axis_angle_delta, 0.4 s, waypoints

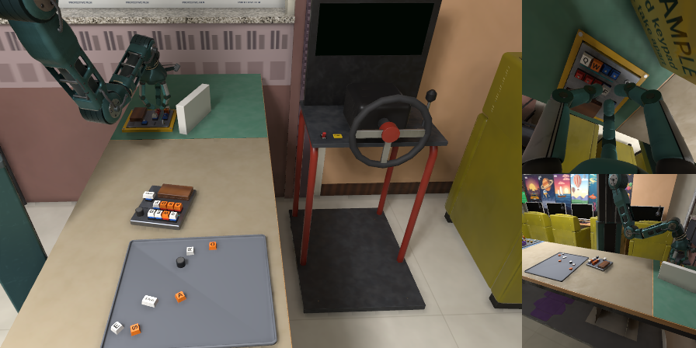R 440 289 875, 1 1 -100, -56 -83 -1, 20, tips 0 -20 152, 16 9 153, -15 9 152. Base. Camera -61 -949 1495, 50 64 -58, 79 -62 1

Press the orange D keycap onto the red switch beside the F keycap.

position: -7.8 -9.1 0.0; rotation: -0.14 0.00 -0.99 1.2; gripper: 2.7; thumb: 0.0 -0.2 0.0; index: 0.4 0.2 0.0; middle: -0.3 0.3 0.1
base: 0.1 0.0 0.0
